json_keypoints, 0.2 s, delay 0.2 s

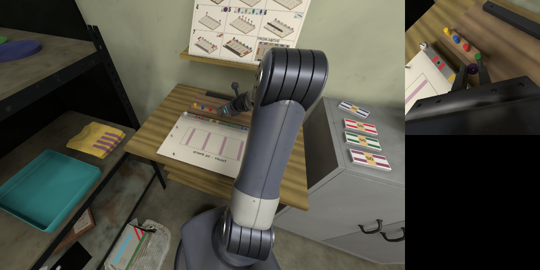R 585 -136 73, 66 26 -70, 36 -93 -1, 24. Base. Camera 15 131 601, 63 -18 -76, -28 -96 0
{"arm": {"points": [505.9, -166.8, 157.1, 577.5, -115.5, 72.7, 593.1, -156.2, 72.4]}, "base": [0.0, 0.0, 0.000]}

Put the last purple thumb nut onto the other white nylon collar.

{"arm": {"points": [542.2, -90.3, 169.7, 609.9, -37.0, 85.5, 620.6, -55.2, 85.2]}}
